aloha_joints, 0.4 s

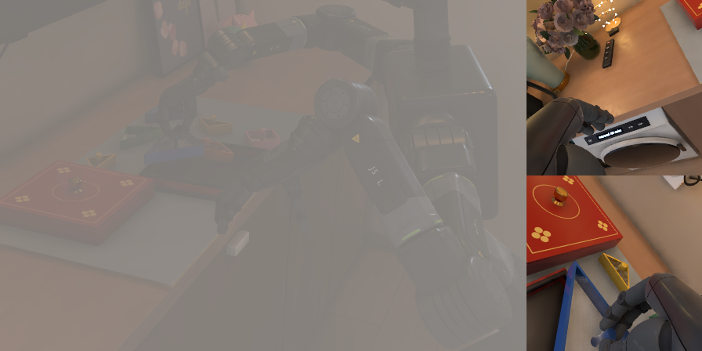R joints 103 65 -95 107 -112 55 -140, 557 -285 101, 3 2 -100, 98 17 3, 4, tips 15 37 124, 24 57 125, 6 56 125, -10 43 56, -22 42 51. L joints 0 77 56 136 90 -103 35, 325 377 242, 0 0 -100, -100 0 0, 96, tips 15 12 123, 21 -106 124, 4 -106 125, -13 -107 122, -28 -104 102. Torso joints 183. Base. Camera 281 1496 837, 4 -91 -42, -100 -6 4
[-0.003, 1.337, 0.973, 2.370, 1.565, -1.789, 0.616, 1.00, 0.015, 0.012, 0.123, 0.021, -0.106, 0.124, 0.004, -0.106, 0.125, -0.013, -0.107, 0.122, -0.028, -0.104, 0.102, 1.803, 1.134, -1.663, 1.873, -1.956, 0.966, -2.437, 0.05, 0.015, 0.037, 0.124, 0.024, 0.057, 0.125, 0.006, 0.056, 0.125, -0.010, 0.043, 0.056, -0.022, 0.042, 0.051, 0.183, 0.000, 0.000, 0.000]

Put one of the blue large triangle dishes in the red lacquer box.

[-0.003, 1.336, 0.973, 2.370, 1.564, -1.789, 0.616, 1.00, 0.015, 0.012, 0.123, 0.021, -0.106, 0.124, 0.004, -0.106, 0.125, -0.013, -0.107, 0.122, -0.028, -0.104, 0.102, 1.792, 1.136, -1.670, 1.878, -1.979, 0.965, -2.433, 0.00, 0.016, 0.050, 0.119, 0.022, 0.050, 0.123, 0.006, 0.050, 0.122, -0.010, 0.043, 0.056, -0.022, 0.042, 0.051, 0.183, 0.000, 0.000, 0.000]
